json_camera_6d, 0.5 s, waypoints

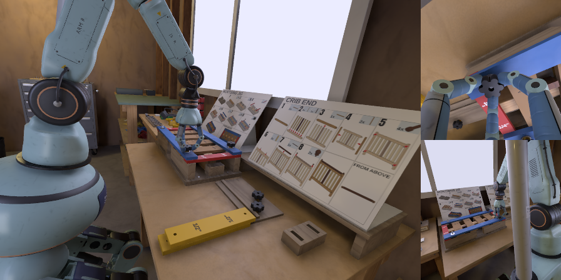R -87 26 714, -8 96 28, 50 -20 84, 27, tips 0 -22 146, 21 8 146, -16 13 145. Base. Camera 340, 8 -96 -28
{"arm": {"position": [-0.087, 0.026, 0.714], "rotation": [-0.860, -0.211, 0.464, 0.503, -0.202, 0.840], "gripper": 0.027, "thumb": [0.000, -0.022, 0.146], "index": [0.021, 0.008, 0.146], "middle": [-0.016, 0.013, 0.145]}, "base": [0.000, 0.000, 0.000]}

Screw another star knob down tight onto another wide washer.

{"arm": {"position": [-0.088, 0.024, 0.715], "rotation": [-0.750, -0.245, 0.614, 0.656, -0.159, 0.738], "gripper": 0.014, "thumb": [0.000, -0.021, 0.145], "index": [0.020, 0.008, 0.145], "middle": [-0.015, 0.012, 0.145]}, "base": [0.000, 0.000, 0.000]}
